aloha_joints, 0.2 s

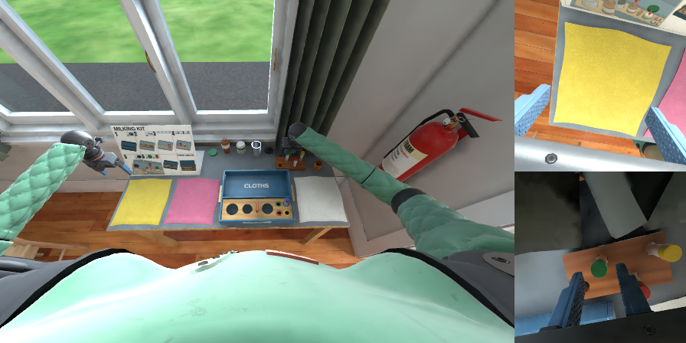R joints 34 36 -54 99 37 -82 48, 761 -184 127, 25 0 -97, 0 -100 0, 36. L joints -11 60 5 104 60 -90 10, 563 665 212, 0 0 -100, 0 -100 0, 110. Torso joints 886. Base. Head 0 57. Camera 131 4 901, 54 0 -84, 0 -100 0
[-0.184, 1.054, 0.086, 1.814, 1.049, -1.578, 0.169, 1.00, 0.593, 0.628, -0.940, 1.720, 0.646, -1.427, 0.830, 0.33, 0.886, 0.000, 0.000, 0.000, -0.001, 0.999]

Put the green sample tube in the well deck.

[-0.185, 1.055, 0.088, 1.815, 1.049, -1.578, 0.169, 1.00, 0.588, 0.616, -0.949, 1.681, 0.632, -1.393, 0.820, 0.33, 0.885, 0.000, 0.000, 0.000, 0.000, 0.999]
